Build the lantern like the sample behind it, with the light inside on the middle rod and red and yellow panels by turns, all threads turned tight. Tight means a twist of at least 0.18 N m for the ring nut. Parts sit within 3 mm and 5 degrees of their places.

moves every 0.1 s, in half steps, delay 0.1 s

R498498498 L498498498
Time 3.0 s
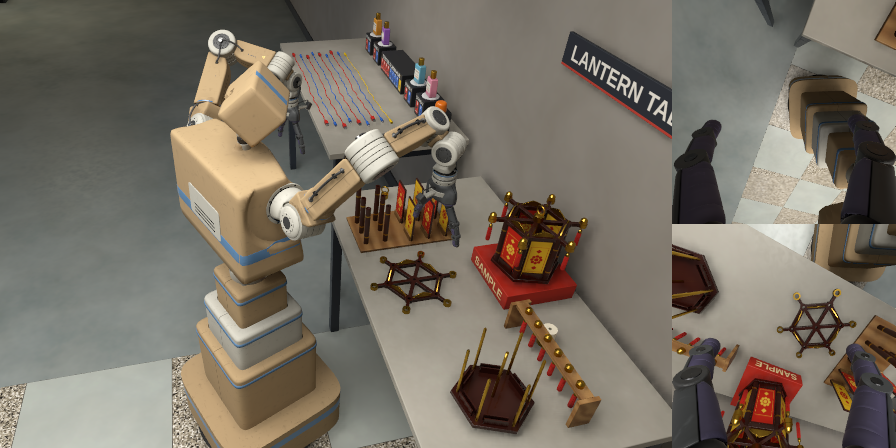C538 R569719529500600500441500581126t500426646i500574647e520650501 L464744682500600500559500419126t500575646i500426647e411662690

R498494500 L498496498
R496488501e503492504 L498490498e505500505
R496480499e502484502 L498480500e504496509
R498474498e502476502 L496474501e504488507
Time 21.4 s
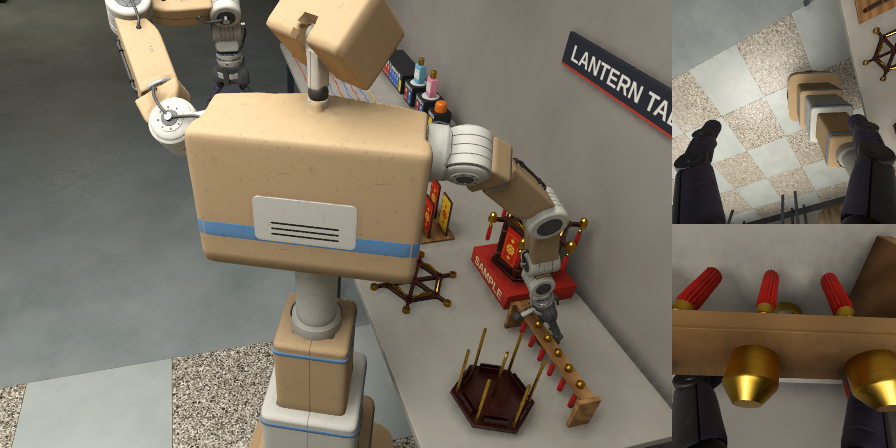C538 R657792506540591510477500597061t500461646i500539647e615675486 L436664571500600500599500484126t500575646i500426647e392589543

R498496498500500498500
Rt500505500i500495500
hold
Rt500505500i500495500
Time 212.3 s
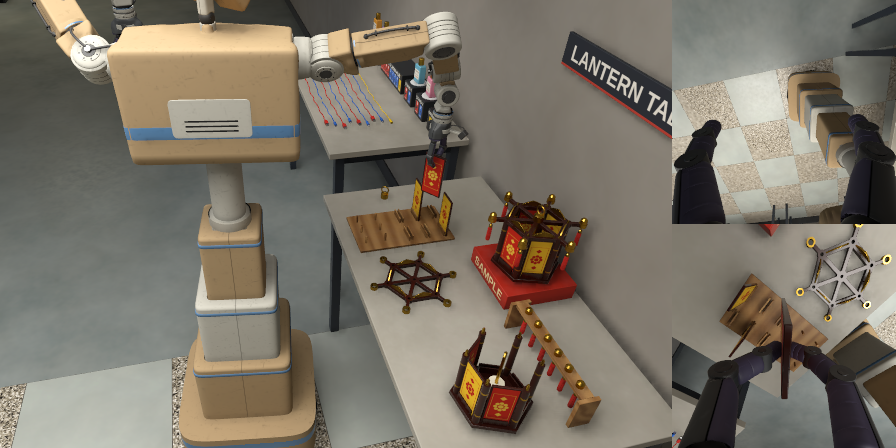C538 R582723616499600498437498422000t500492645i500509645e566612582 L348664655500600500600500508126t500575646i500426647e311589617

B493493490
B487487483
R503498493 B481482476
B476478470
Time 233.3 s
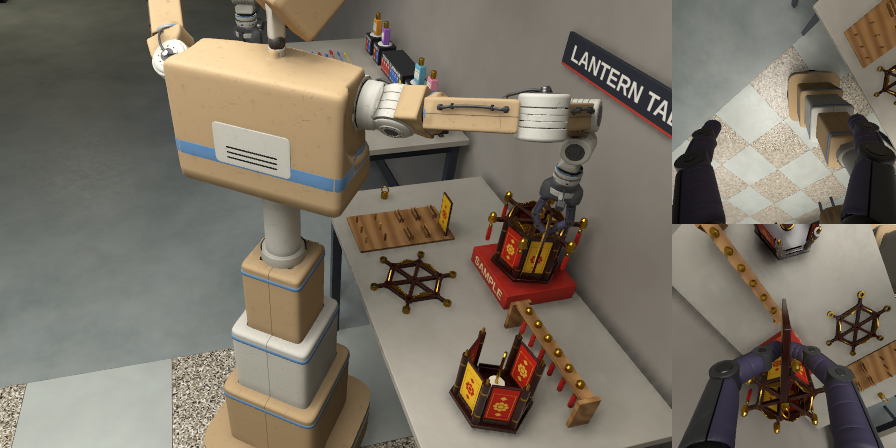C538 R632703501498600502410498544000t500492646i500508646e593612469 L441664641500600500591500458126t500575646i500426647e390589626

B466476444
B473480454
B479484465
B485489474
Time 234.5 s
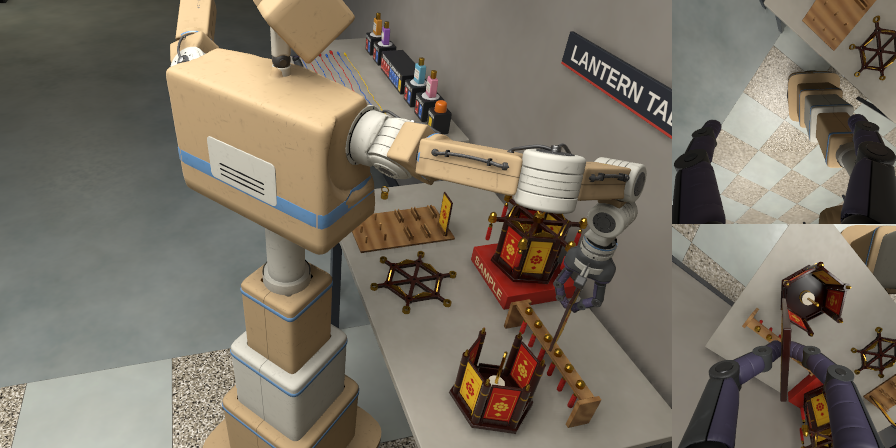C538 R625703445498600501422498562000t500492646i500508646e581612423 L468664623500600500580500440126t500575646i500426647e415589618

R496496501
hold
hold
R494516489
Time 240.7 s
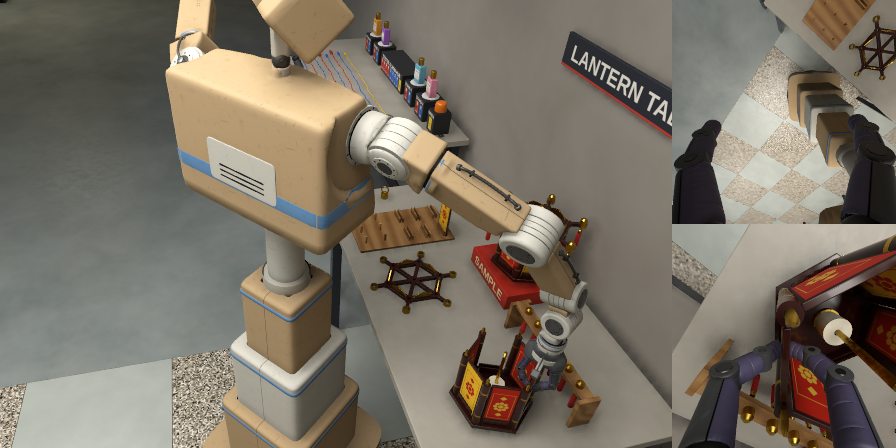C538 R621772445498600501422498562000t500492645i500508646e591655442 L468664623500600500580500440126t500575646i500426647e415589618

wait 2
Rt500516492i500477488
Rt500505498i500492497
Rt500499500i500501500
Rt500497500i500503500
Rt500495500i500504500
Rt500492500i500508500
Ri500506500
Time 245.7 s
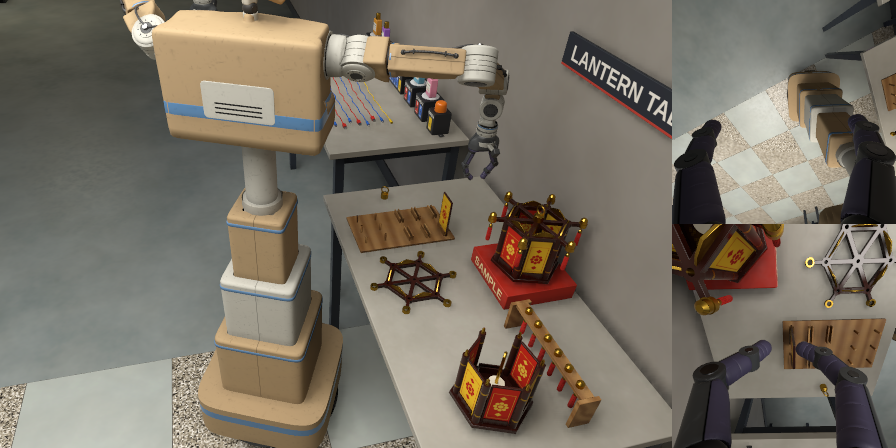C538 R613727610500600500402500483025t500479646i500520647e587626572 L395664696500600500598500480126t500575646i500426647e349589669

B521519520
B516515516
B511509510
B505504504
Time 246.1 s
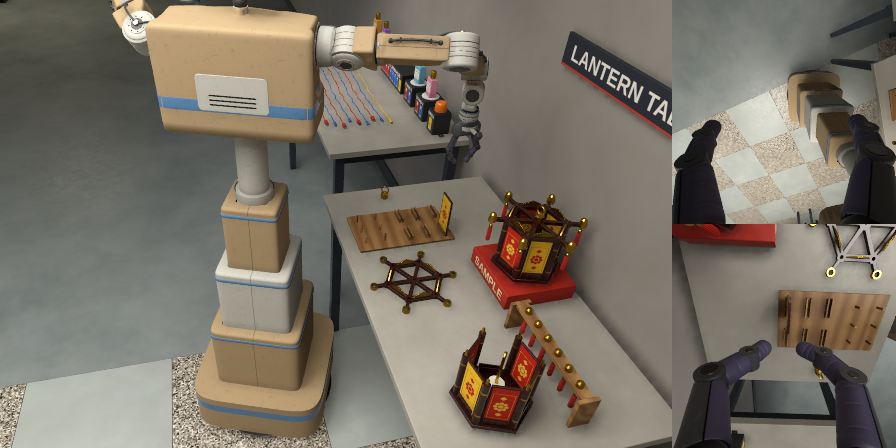C538 R605727631500600500403500476025t500479646i500520647e582626592 L382664703500600500599500486126t500575646i500426647e338589673

hold
hold
hold
hold
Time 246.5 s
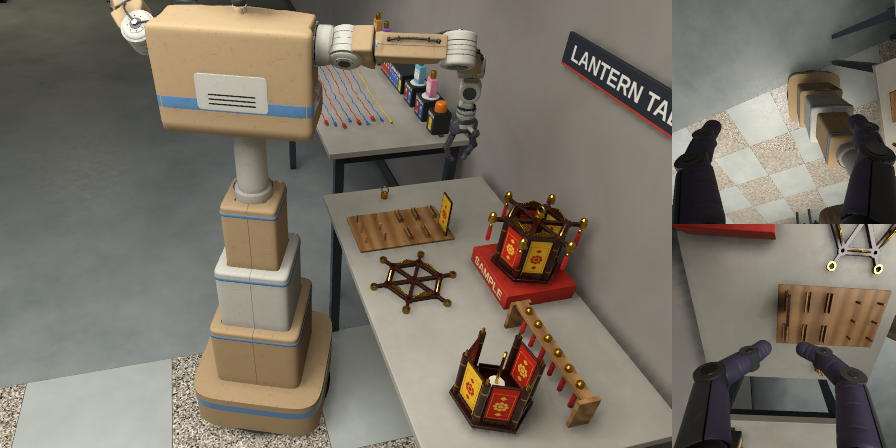C538 R605728633500600500403500476025t500479646i500520647e581626595 L381664704500600500599500486126t500575646i500426647e336589674

hold
hold
hold
hold
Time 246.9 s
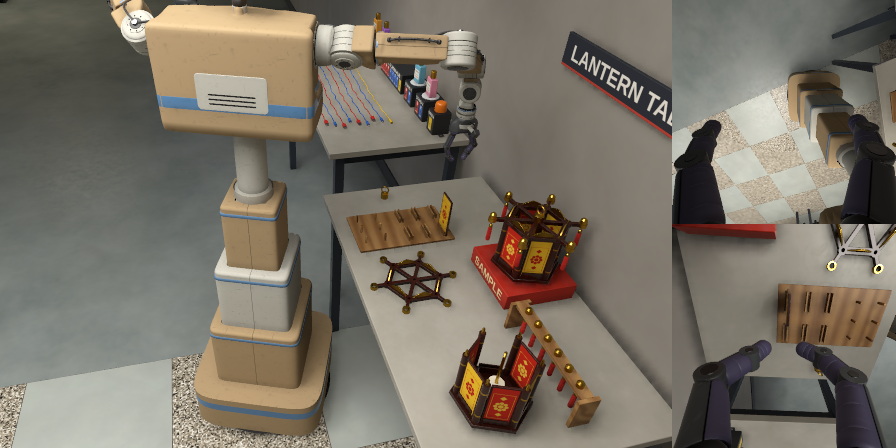C538 R604728634500600500403500476025t500479646i500520647e581626595 L381664704500600500599500487126t500575646i500426647e337589674

R497498496 L497498496
R498506498e501508506 L497508496e503512504
R496520499e502518508 L496522499e503528505
R496530499e500528508 L496534499e503538504
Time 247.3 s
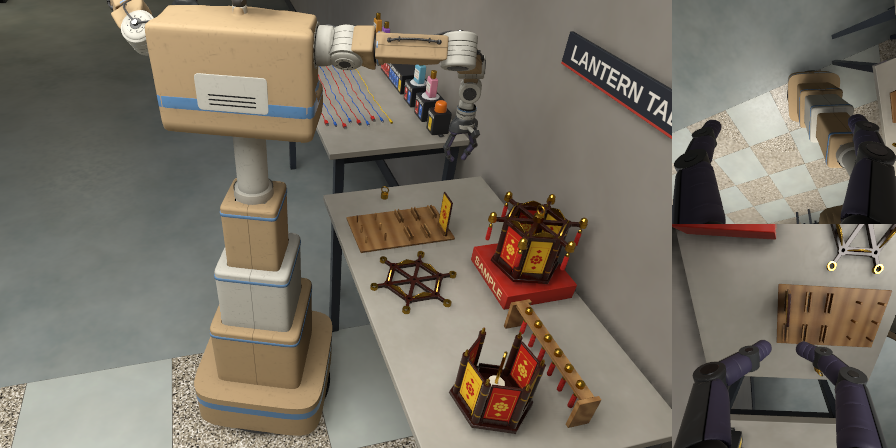C538 R604728633500600500403500476025t500479646i500520647e581626595 L381665704500600500599500486126t500575646i500426647e337589674

R498526498e501526506 L498530498e504532501
R498516498e501514506 L497516496e504518501
hold
R497496496
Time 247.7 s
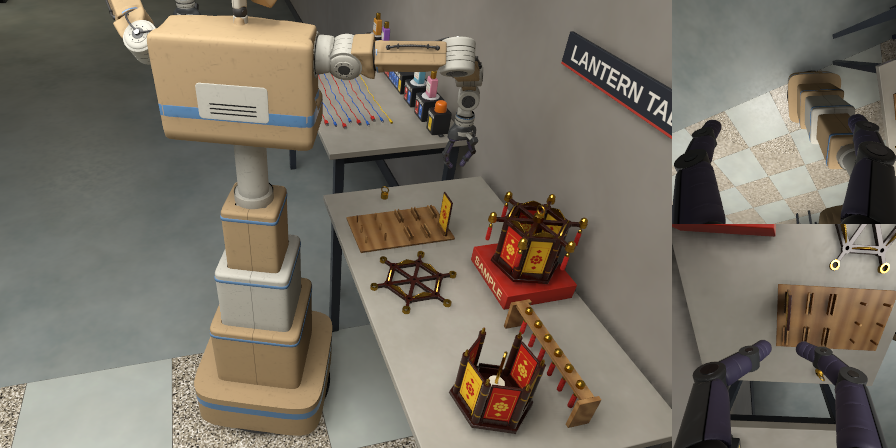C538 R604734634500600500403500476025t500479646i500520647e581630596 L381671704500600500599500486126t500575646i500426647e337596675

hold
hold
R490518492500504500500
R485542487500508500500
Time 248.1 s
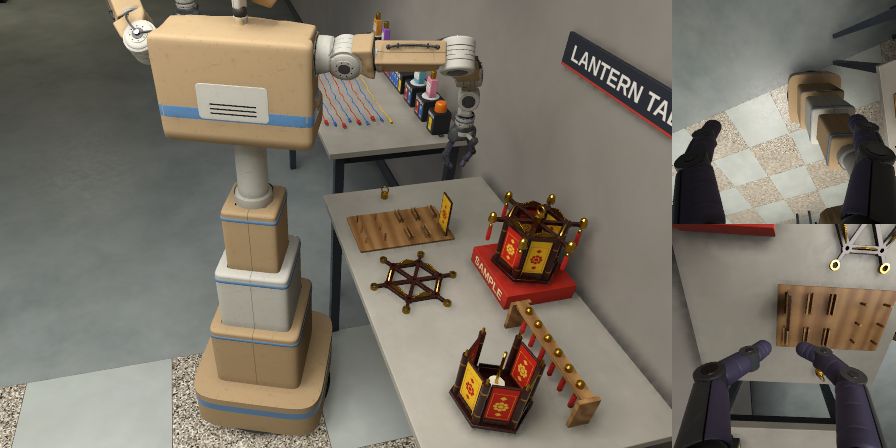C538 R604734633500600500403500476025t500479646i500520647e581630596 L381671704500600500599500486126t500575646i500426647e336596675

R485572489
R494590493500502500500
R497606496
R498602498
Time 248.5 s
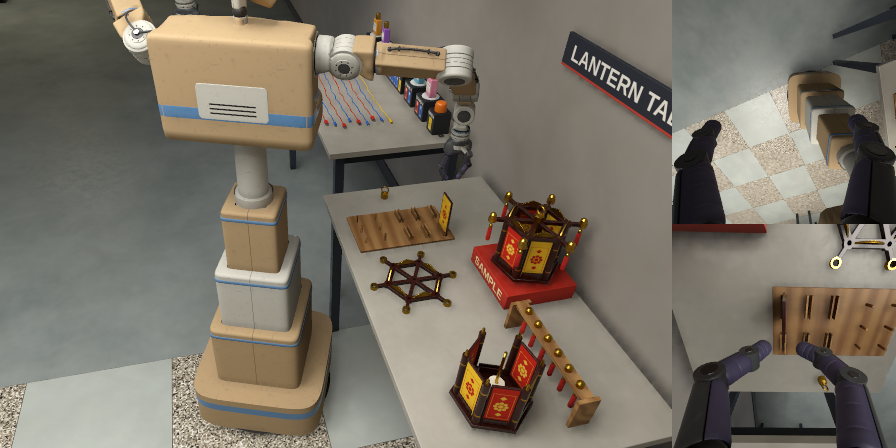C538 R602748632499600500402499479025t500479646i500520647e581639599 L381671704500600500599500486126t500575646i500426647e336596675

R496594499
R496578499
R497558496
R498540498
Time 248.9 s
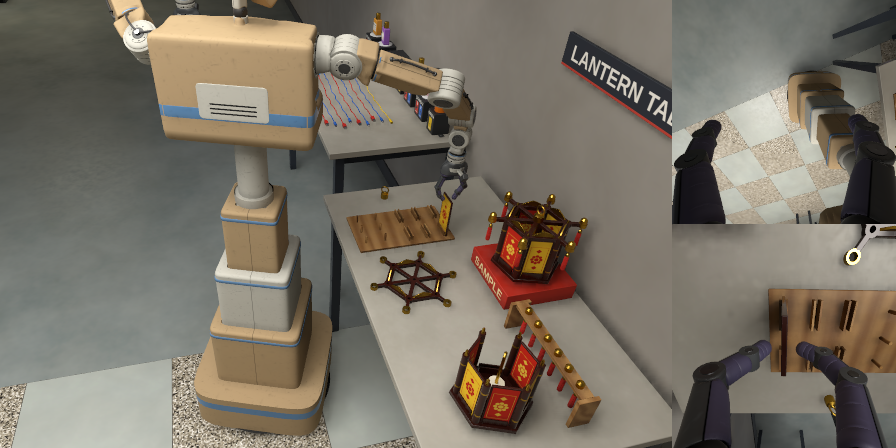C538 R602768632499600500402499479025t500479646i500520647e578657604 L381671704500600500599500486126t500575646i500426647e336596675

R498518498
R498504498
hold
hold
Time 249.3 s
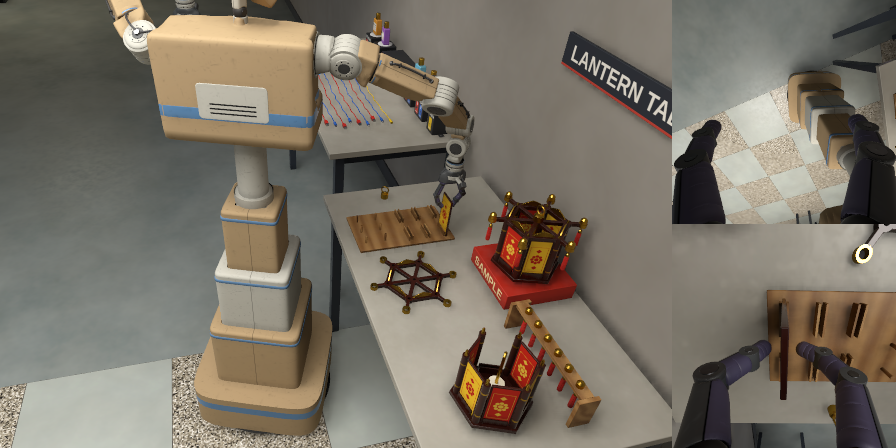C538 R602774632500600500402500479025t500479646i500520647e576663606 L381671704500600500599500486126t500575646i500426647e336596675

Rt500505500i500494500
hold
Rt500505500i500494500
Rt500505500i500494500
Rt500505500i500494500
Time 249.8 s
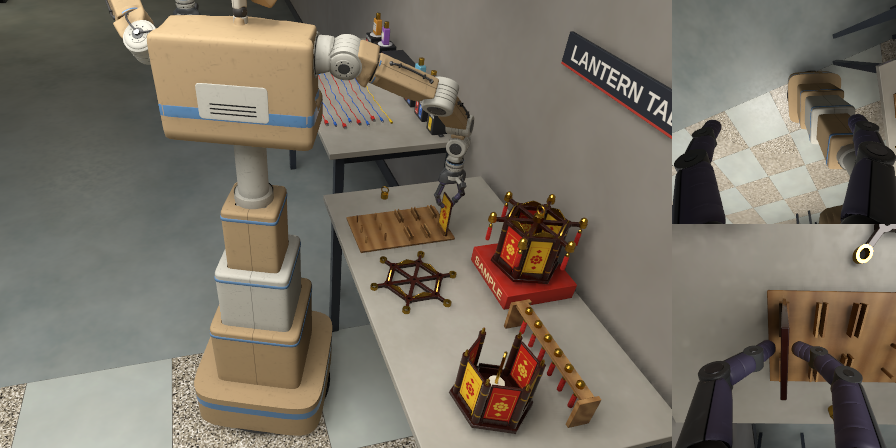C538 R602774632500600500402500479015t500484646i500515647e576663606 L381671704500600500599500486126t500575646i500426647e336596675

Rt500505500i500494500
Rt500505500i500494499
Rt500505500i500494499
Rt500504498i500493497
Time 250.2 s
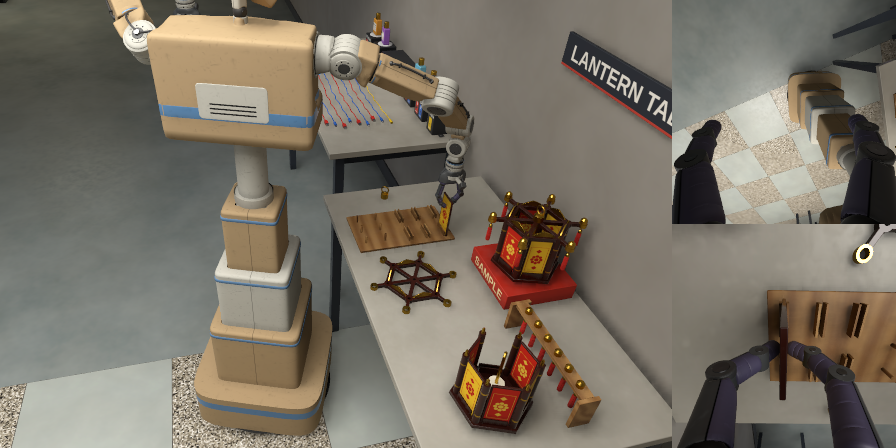C538 R602774632500600500402500479004t500489646i500509647e576663606 L381671704500600500599500486126t500575646i500426647e336596675

Rt500511494i500481490
Rt500518489i500471482
Rt500520489i500470481
R498492498
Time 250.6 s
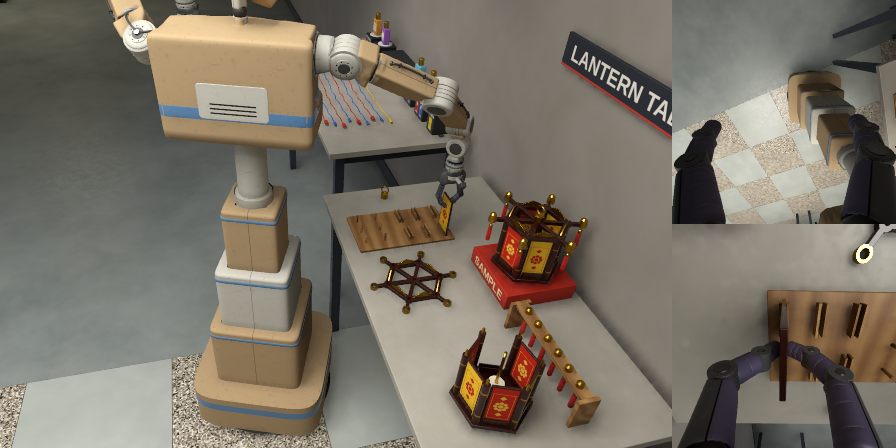C538 R602774632500600500402500479000t500491645i500507646e576663606 L381671704500600500599500486126t500575646i500426647e336596675

R498472498
R498446498
R497416496
R497396496
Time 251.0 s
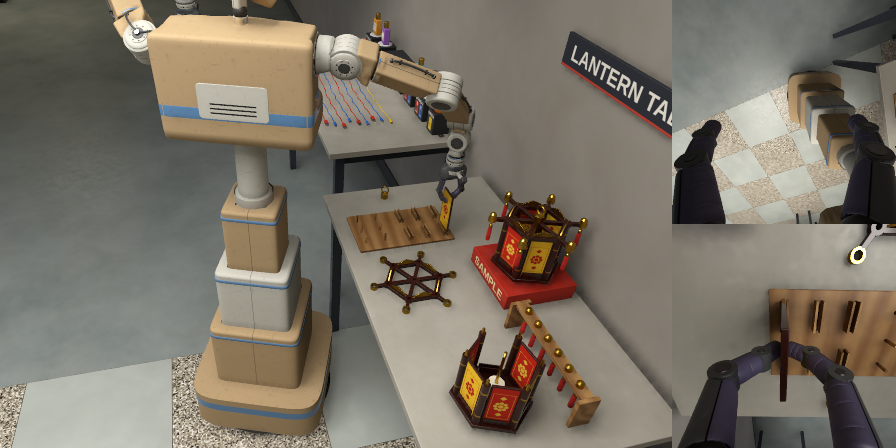C538 R602767632500600500402500479000t500491645i500507646e578658604 L381671704500600500599500486126t500575646i500426647e336596675

R498382498
R498384498
R498386498500504502500
R497398496500508502500
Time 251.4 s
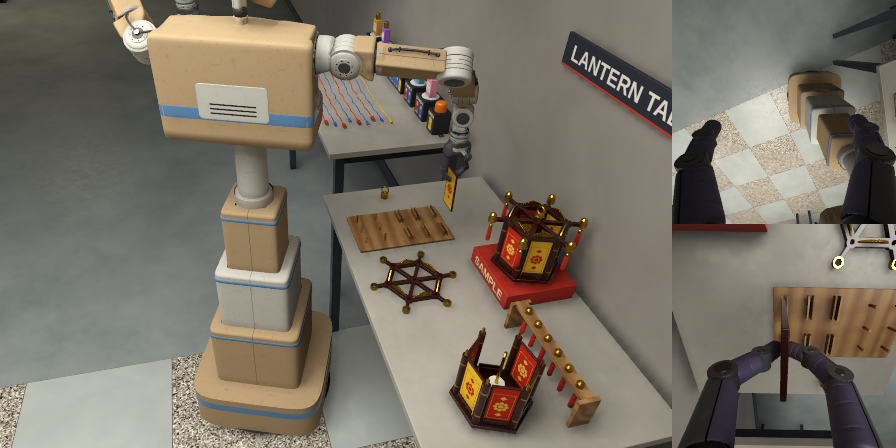C538 R602744632501600500402501480000t500491645i500507646e581638598 L381671704500600500599500486126t500575646i500426647e336596675

R497424496500520502500
R500450498500532502500
R500462498500538502500
R500466498500540502500
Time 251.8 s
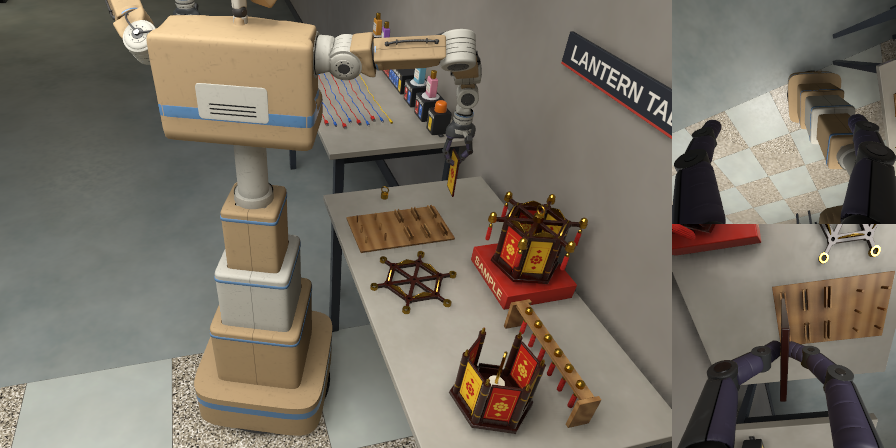C538 R603731632500600501400500496000t500491645i500507646e580626595 L381671704500600500599500486126t500575646i500426647e337596675

R499464496500540502500
R498464498500538502500
R500464498500538500500
R500466498500540500500
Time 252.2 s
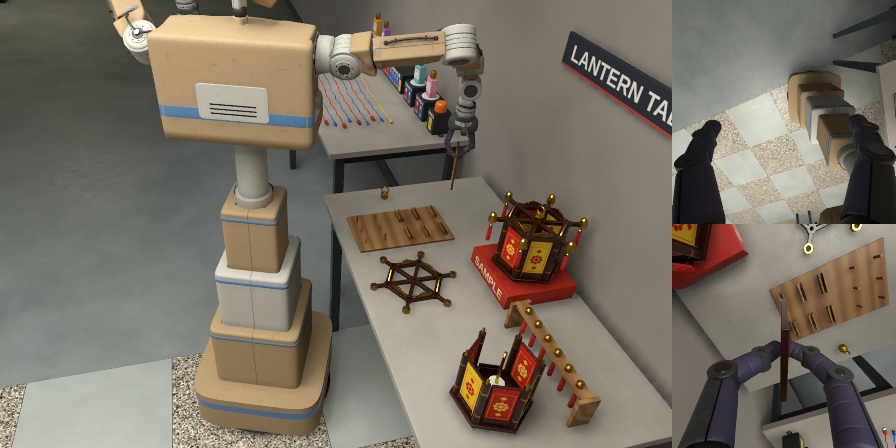C538 R603724632499600501403499525000t500491645i500507646e580622594 L381671704500600500599500486126t500575646i500426647e336596675

R501466496500540500500
R502466498500540502500
R500464498500540502500
R500464498500538500500
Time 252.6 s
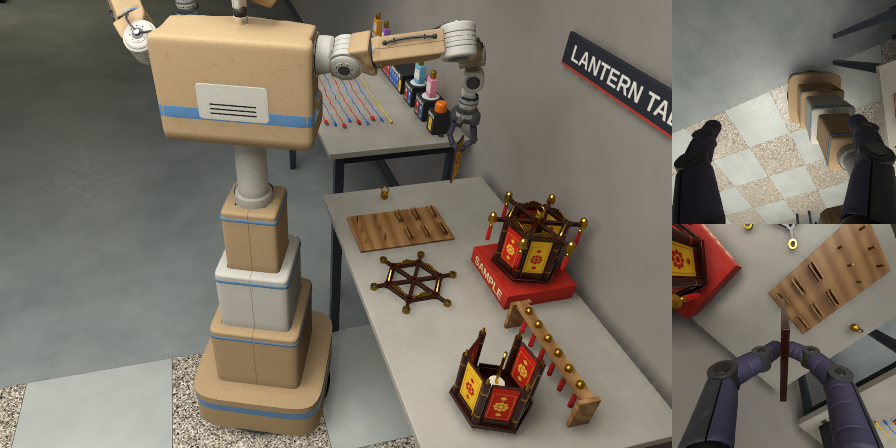C538 R604717632499600501414498552000t500491645i500507646e579619592 L381671704500600500599500486126t500575646i500426647e336596675

R500464498500538500500
R499466496500538500500
R499466496500538500500
R500466498500538502500
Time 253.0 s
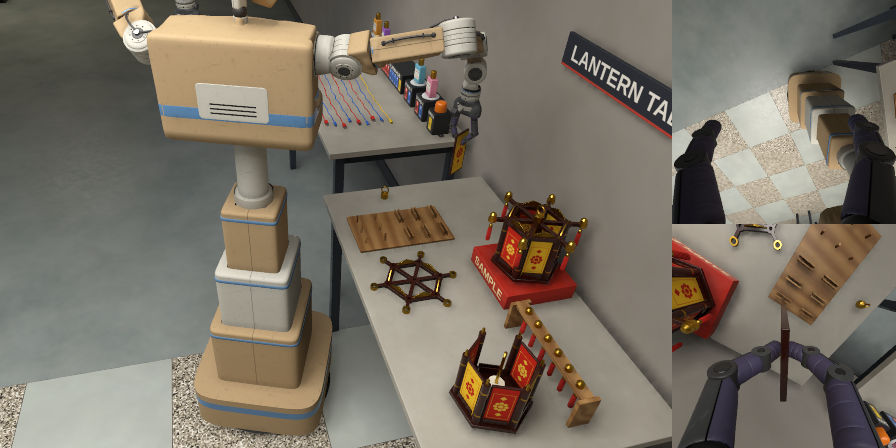C538 R604711632499600502432498573000t500491645i500507646e578616590 L381671704500600500599500486126t500575646i500426647e336596675

R500466498500538502500
R500470498502534500500
R499476496502526500500
R499484496500516500500
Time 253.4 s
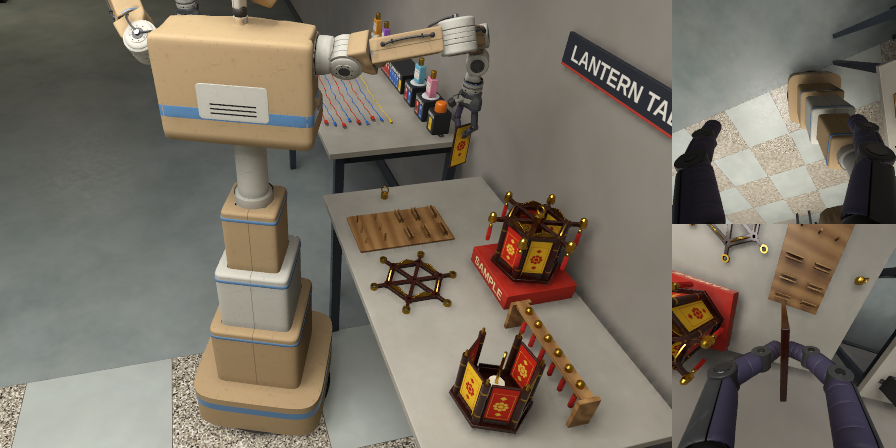C538 R605705632499600503453497588000t500491645i500507646e577614589 L381671704500600500599500486126t500575646i500426647e337596675

R498490498500508500500
hold
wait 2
R497496496
hold
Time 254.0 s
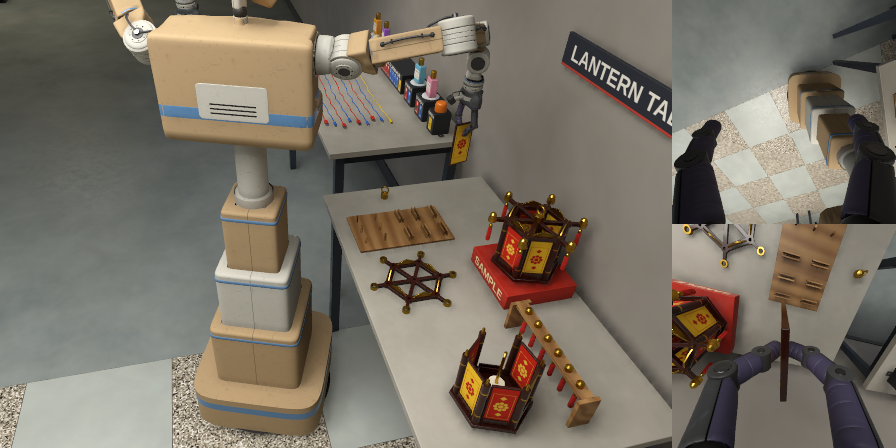C538 R605703632499600503458497591000t500491645i500507646e577614588 L381671704500600500599500486126t500575646i500426647e337596675

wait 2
R495498497 B499499497
B494494488
B488487474
B481481460
